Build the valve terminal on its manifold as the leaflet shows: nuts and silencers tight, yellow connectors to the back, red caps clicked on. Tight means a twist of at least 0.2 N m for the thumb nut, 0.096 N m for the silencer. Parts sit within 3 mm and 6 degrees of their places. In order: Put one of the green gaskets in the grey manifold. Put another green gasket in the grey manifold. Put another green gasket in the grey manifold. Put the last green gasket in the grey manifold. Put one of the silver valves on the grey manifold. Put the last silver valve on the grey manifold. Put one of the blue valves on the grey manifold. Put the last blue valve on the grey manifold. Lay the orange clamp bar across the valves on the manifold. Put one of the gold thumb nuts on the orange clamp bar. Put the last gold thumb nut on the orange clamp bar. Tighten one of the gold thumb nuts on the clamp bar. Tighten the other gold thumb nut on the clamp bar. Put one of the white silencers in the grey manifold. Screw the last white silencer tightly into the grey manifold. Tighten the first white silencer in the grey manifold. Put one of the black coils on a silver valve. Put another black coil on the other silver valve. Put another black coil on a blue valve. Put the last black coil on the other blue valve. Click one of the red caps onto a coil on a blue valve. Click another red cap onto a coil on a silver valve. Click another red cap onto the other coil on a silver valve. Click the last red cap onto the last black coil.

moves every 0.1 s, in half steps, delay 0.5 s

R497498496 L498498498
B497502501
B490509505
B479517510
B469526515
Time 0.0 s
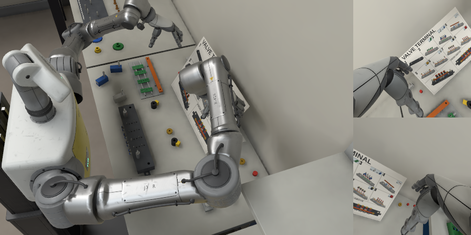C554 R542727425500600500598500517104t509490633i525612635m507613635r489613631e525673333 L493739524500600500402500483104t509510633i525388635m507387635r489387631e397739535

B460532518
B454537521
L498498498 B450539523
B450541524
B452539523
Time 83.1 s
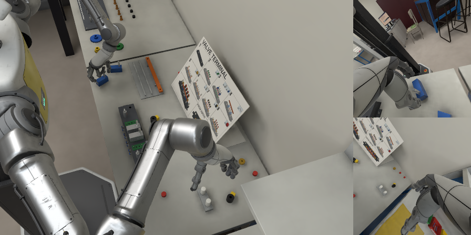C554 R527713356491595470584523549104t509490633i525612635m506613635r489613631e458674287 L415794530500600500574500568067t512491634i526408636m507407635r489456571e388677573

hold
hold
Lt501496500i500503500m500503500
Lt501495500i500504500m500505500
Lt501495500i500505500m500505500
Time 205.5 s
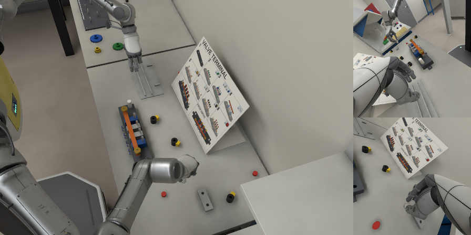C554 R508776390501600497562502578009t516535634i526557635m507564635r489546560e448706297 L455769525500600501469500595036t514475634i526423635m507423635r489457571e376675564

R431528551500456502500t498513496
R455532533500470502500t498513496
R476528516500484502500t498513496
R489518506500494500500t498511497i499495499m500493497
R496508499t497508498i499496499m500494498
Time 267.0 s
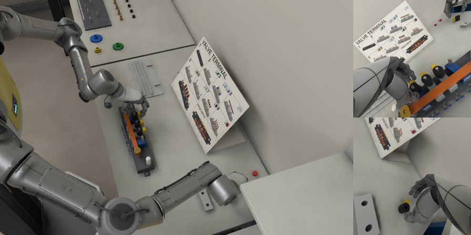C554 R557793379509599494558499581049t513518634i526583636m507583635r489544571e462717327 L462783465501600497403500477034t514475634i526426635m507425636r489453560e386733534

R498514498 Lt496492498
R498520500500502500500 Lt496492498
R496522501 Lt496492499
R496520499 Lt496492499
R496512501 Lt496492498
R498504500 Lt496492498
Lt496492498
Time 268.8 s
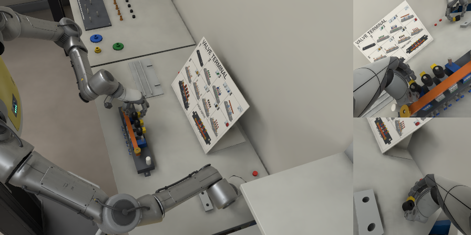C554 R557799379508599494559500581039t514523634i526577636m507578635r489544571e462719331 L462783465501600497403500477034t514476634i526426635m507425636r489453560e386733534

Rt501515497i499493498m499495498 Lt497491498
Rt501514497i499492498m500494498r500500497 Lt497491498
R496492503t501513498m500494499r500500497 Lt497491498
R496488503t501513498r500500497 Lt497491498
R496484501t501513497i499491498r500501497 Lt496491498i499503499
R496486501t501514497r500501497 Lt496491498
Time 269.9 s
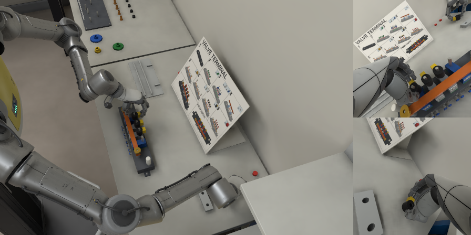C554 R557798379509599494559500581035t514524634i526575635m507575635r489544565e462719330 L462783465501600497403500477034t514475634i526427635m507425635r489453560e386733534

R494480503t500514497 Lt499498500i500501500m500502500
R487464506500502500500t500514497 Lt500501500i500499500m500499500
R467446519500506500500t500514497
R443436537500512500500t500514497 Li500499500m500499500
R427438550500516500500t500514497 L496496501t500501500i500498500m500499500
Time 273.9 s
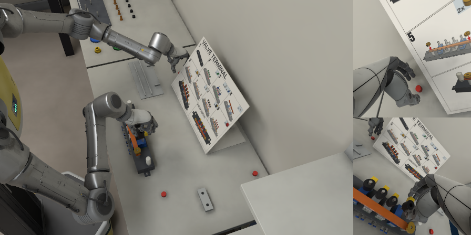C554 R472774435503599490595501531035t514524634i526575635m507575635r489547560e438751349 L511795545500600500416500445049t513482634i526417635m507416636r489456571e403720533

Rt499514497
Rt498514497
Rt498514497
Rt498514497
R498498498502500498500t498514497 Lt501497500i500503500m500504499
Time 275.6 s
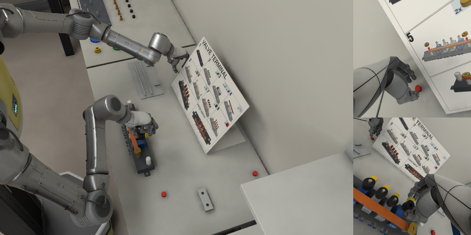C554 R472777435505600492595498531035t514524634i526575636m507575635r489547560e436752346 L511795545500600500416500445030t515472634i525426635m507426635r489456571e403720533

Rt498514497 Lt500502501i500500501m500500501
Rt498514497 Li500499501
Rt498514497
Rt498514497
Rt499507499i500496499m500497499
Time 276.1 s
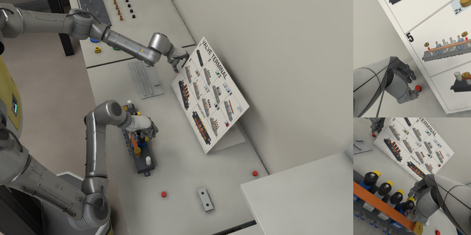C554 R472783435505600492595498531035t514524634i526575636m507575635r489547560e435752345 L511795545500600500416500445026t515470634i525427635m507427635r489456571e403720533

R498496498t500501500i500499500m500499500
Rt500499500i500501500m500501500
hold
Rt500499500i500501500m500501500
Ri500501500m500501500
R500492498t499496500i500505500m500505500r500500501
R500486498t499495500i500508500m500507500r500498505
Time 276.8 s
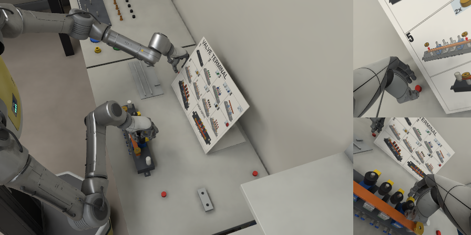C554 R472783435505600492595498531037t514522634i526575636m507576636r489547560e435752345 L511795545500600500416500445028t515472635i525427636m507427636r489456572e403720533

R495478509r500497507
R488470526502498502500t500499500i500503500r500497507
R480466552505496503500t500501500r500499506
R470472580507494503500e511498573
R466484596507492503500e509498582
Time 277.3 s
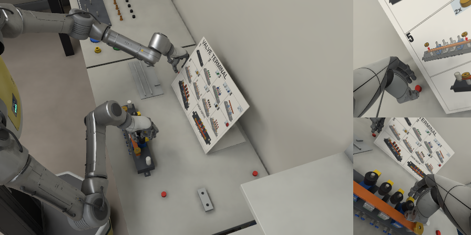C554 R472782435505600492595498531044t513519634i526580636m507580636r489546561e435752345 L511795545500600500416500445028t515472635i525427636m507427636r489456572e403720533

R465498599507492505500r500500501e501500581
R471510584507494505500e494502564
R476520556507496503500e492502540
R487526530504496501500e493504517
R493526509
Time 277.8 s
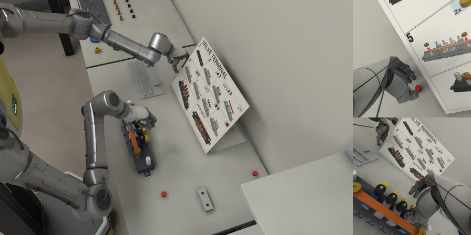C554 R468776445503600495594499534050t513518634i526584636m507584636r489543570e436752355 L511795545500600500416501445028t515472635i525427636m507427636r489456572e403720533

R498522498
R499516496
R500510498
hold
hold
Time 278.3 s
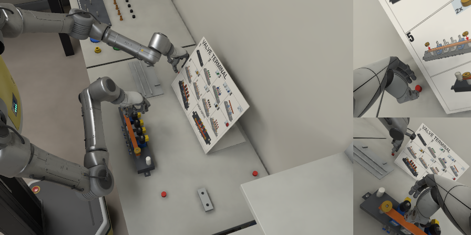C554 R461780465500600499592501539050t513518634i526584636m507584636r489543571e435753369 L511795545500600500416500445028t515472635i525427636m507427636r489456572e403720533

hold
R499498496502500500500t501504500i500494500m500496500
Rt501505500i500493500m500494500
Rt501505500i500493499
Rt501504500m500494500
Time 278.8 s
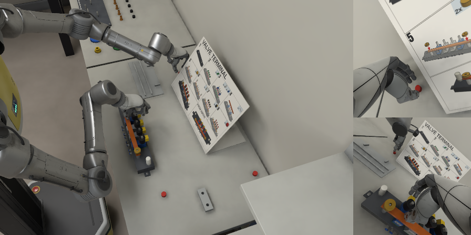C554 R461783465500600499592501539050t513518634i526584636m507584636r489543571e434753369 L511795545500600500416500445028t515472635i525427636m507427636r489456572e403720533

Rt501504500i499498500m500494500
Rt501504500m500500499
Rt500504499i499497499m500498498
Rt500508498i500494498m500495498r500501498
R497498496500504500500t501511497i500492498m500492498r500500497
R499498496500506500500t500511498i499493499r500500497
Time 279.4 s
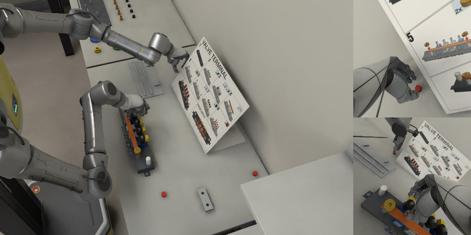C554 R461783465500600500592500539038t514523634i526577635m507577636r489543571e434754368 L511795545500600500416500445028t515472635i525427636m507427636r489456572e403720533

R498498498500508500500t500510498r500500497
R498498498500508500500t500510498r500500497
R498498498500508500500t500511498r500500497
R497498496500508500500t500511498r500501497
Rt500511498m499494499r500501497
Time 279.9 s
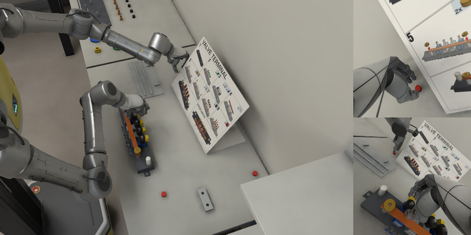C554 R461783465500600500592500538035t514525634i526577635m507577635r489544569e433754368 L511795545500600500416500445028t515472635i525427636m507427636r489456572e403720533

R498498498t500510498r500501497
Rt500510498
Rt500510498r500501498
Rt500510498 L497498496
Rt499510498r500501499 L497504496
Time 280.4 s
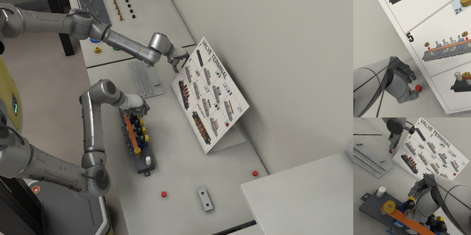C554 R461784465500600500595500531035t514525634i525577635m507577635r489544564e432755371 L511795545500600500416500445028t515472635i525427636m507427636r489456572e403720533

Rt499510498 L495512497
Rt499510498 L495518497
Rt499510498 L495520497
Rt499510498 L497518496
Rt499510498i500493499 L497512496500500500500
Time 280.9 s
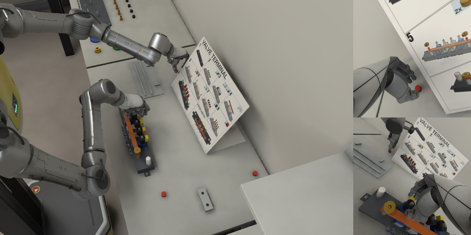C554 R461783465500600500595500531035t514525634i525577636m506577636r489546560e432754371 L511795545500600500416500445028t515472635i525427636m507427636r489456572e403720533

Rt499510498 L498504498
Rt499510498
Rt499510498
Rt498510498
Rt498510498 Lt501497500i500503500m500503500
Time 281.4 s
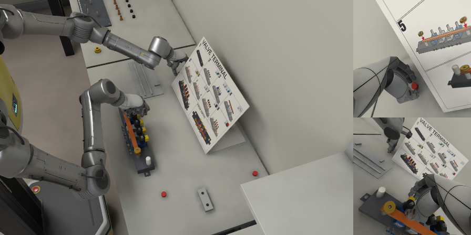C554 R462784465500600500595500531035t514525634i526577636m506577636r489546560e432754371 L511801545500600500416500445028t515472635i525427636m507427636r489456572e404723530

Rt498510498 Lt501494500i500506500m500506500
Rt498510498 Lt501494500i500506500m500506500
Rt498510498 Lt501495500i500506500m500506500
Rt498510498 Lt501495500i500506500m500506500
Rt498510498 Lt500500499i500506500m500501500
Rt498510498 Lt500496499i500502499m500502499
Rt498510498 Lt501489497i499503498m499505497r500500498
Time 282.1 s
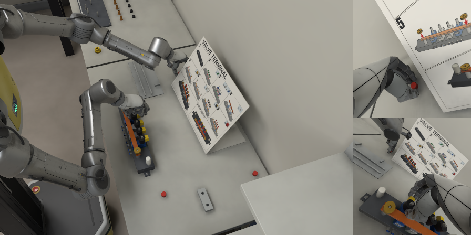C554 R462783465500600500595500531035t514525634i526577636m506577636r489546560e432754371 L511801545500600500416500445018t516467635i525432636m507432636r489456572e404723530

Rt498510498 Lt501487496i499503498r500500497
Rt498510498 Lt501489497i499505499r500500497
Rt498510498 Lt501489497i499506498m500505498r500500497
Rt497510498 L497492496t501490497i499507498m500506498r500500497
Rt497510498 L497488496t501489497r500500497
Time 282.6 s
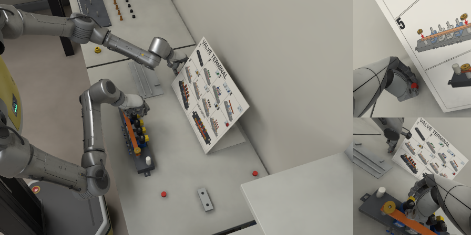C554 R462784465500600500595500531035t514525634i526577636m506577636r489546560e432754371 L511801545500600500416500445013t516465634i526436636m507436636r489456571e404723530

Rt497510498 L498486498t501489497r500500497
Rt497510497 L498486498t501489497r500499497
Rt497510497 Lt501489497r500499497
Rt497510498 Lt501489497r500499497
Rt497510498 Lt501489497r500499498
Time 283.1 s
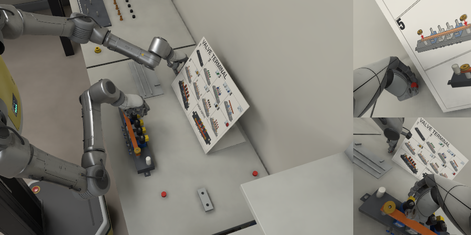C554 R462783465500600500595500531035t514525634i526577636m506577636r489546560e432754371 L511800545500600500416500445012t516464634i526436636m506436636r489456566e403723530

Rt497510498 Lt500489497
Rt498508499i499495499m500496499 L497494496t500489497r500498499
Rt499503500i500498500m500499500 L497482496t500489497
R497496496t500499500i500501500m500501500 L497464496t500489497
L493436491500502500500t500489497e494468529
Rt500499500i500501500 L487412482500504500500t500489497e486458543
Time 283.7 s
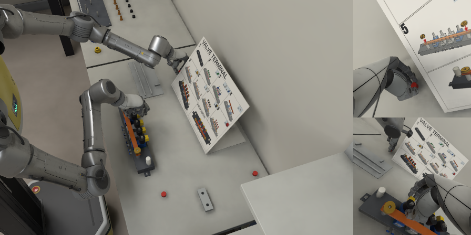C554 R462784465500600500595500531035t514525634i526577636m506576636r489546560e432754371 L511799545500600500416500445012t516464634i526436636m506436636r489455561e403722531

Rt500499500m500501500 L477404467500508500500t500488497e479458546
R498496498t500497500i500503500m500503500 L468406452498514502500t501486496i498507498m500506497
R500490498t499495500i500506500m500506500r500499503 L460416439498518502500t501485495m500507497
R501482494i500505499r500498506 L454428428500520502500t501485495i498508497
R505472481i500502499m500502499r500497507 L449444421500522502500t500486495
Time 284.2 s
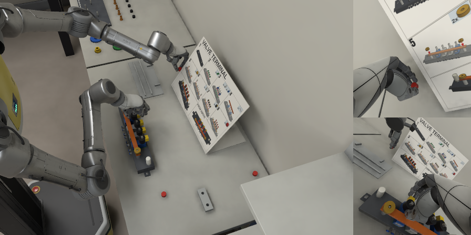C554 R461783465500600500595500531038t514524634i526578636m506578636r489546560e432754371 L510790544501600500416501446012t516464634i526436636m506436636r489453560e402719535

R511468464r500499506 L446456415498524502500t500486496
R520470436r500500505e518494449 L441468410498526502500t500486495e481488519
R529476412e518494422 L441474406498526500500t500485495e484490515
R537484397e514492407 L440482404498526500500t500485495
R536492393e507490402 L438490404498526502500t500486495
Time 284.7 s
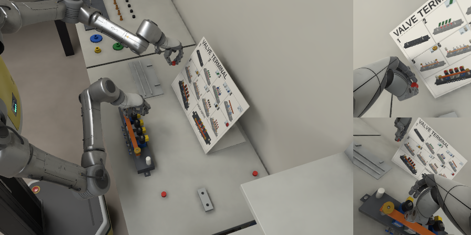C554 R462780463500600500595500531049t513519634i526584635m506584636r489544566e432754370 L500767527501600501409501460012t516464634i525436636m507436635r489453560e392709548

R536498393e500486399 L439498406500528502500t500486495
R536500395e496482399 L439506408500528502500t500486495
R536504395e490478398 L439510406498526502500t500486496
R536510395e486476399 L439514406498526502500t500486496
R536514395e483472402 L441520408498526500500t500486496
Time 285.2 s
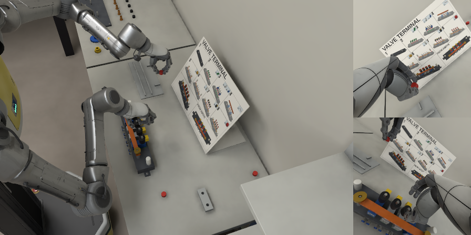C554 R469775445500600500595500531049t513518634i526584635m506584635r489544571e435753356 L487762506502600500402502479012t516464634i525436635m507436635r489453560e387708551

R534516395e479468404 L442528412498526500500t500485496
R535520397e474464409 L447532419500522500500t500485496
R535526399e471462416 L453534430500520500500t500485495
R533536402e468464424 L466534451498514502500t500485495
R530544408e468470436 L479530471498508502500t499485495
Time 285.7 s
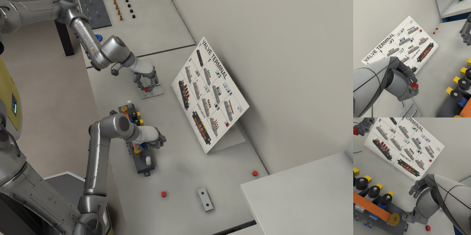C554 R480777415500600500595500531049t513518634i526584635m506584635r489544571e433747324 L470765480501600500400501505012t516464634i525436635m507436635r489453560e386714549

R525552427500500498500 L490522489t499486495
R518552449 L495514497t499486495
R508544472 L498508500t499486495
R500530490 L498504502t499486496
R498514500 Lt499486496
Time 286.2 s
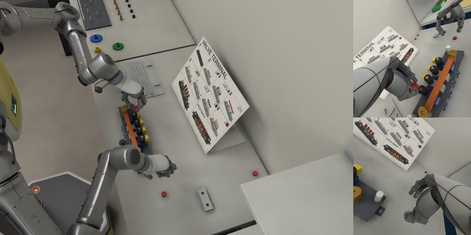C554 R489785389499600500595501531049t513518634i526584635m506584635r489544571e425737302 L461773464500600500402500520012t516464634i525436635m507436635r489453560e386722544

Lt499486496
Lt499485496
Lt499485496
Lt499485495
Lt499485495
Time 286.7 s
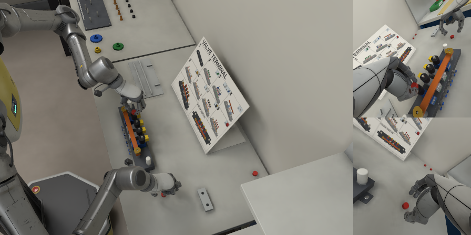C554 R492795382500600500595500531049t513518634i526584635m506584635r489544571e421737299 L460776464500600499402500520012t516464634i525436635m507436635r489453560e385724543

R496498503 Lt499485495
L498500502t499486495
Lt499486495
Lt499486495
Lt498486496
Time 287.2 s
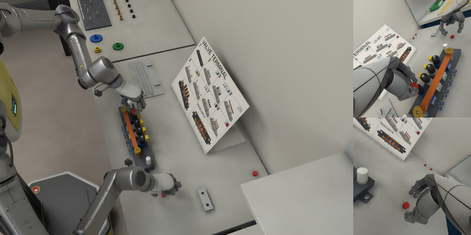C554 R492795382500600500595500531049t513518634i526584635m506584635r489544571e421738299 L460776464500600499402500520012t516464634i525436635m507436635r489453560e385724543

Lt498486496
Rt501503500i499497500m500497500 L498498500500502498500t498486496
Rt501507500i499494500m500494500 L496500501502502498500t498485496
Rt501506500i500491500m500491500 L496502501t498485496
Ri500496500m500496500 L498504500t498485495
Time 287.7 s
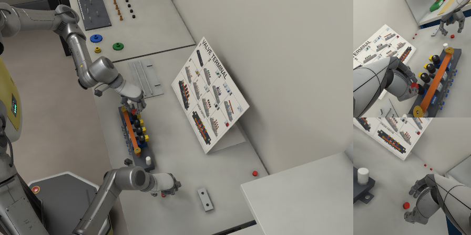C554 R492795383500600500595500531049t513518634i526584635m506584635r489544571e421738300 L460776464500600499402500520012t516464634i525436635m507436635r489453560e385724543

Rt501503500i500496500m500496500 L498504500t498485495
Rt501503500i500497500m500497500 L498504500t498485495
R498496500t499500500i500501500m501500500 L498506500t498486495
Rt500505499i500498500m500498500r500500499 L498506500t498486495
Rt500501500i500499500m500499500r500500501 L496506501t498485495
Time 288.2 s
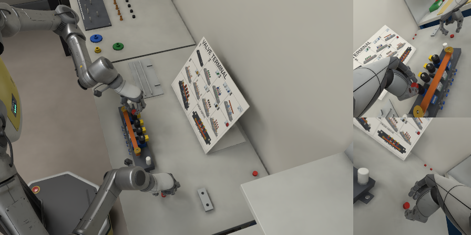C554 R492795383500600500595500531036t514524634i526576635m506576635r489544571e421738300 L460776464501600500402501521012t516464634i525436635m507436635r489453560e384724543

Rt500501500i500500501m500499500 L498502500t498485496
Rt500505499i500498499m500498499r500500499 Lt498485496
Rt500501500i500499500m500500501r500499500 Lt498485496
Rt500504500i500498500m500498500r500500499 Lt498485495m500506497
Rt500497501i500501501m500501501r500500501 Lt499493498i499504499m500503499
